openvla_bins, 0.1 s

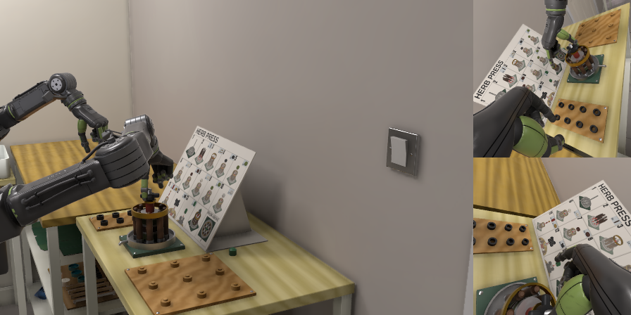R -234 93 1585, -1 97 24, 27 -22 94, 70, tips 12 -11 122, 15 106 123, 6 44 74, -10 40 66, -22 39 60. L -439 -25 1732, 0 97 24, -95 -8 31, 12, tips 15 -28 124, 15 -66 126, 7 -43 74, -10 -40 66, -21 -39 60. Base. Camera 614, 0 -97 -24

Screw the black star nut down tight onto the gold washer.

129 127 133 128 128 128 180 128 128 128 128 128 128 128 128 128 128 128 128 128 128 128 128 128 128 128 128 128 30 128 128 128 128 128 128 128 128 128 128 128 128 128 128 128 128 128 128
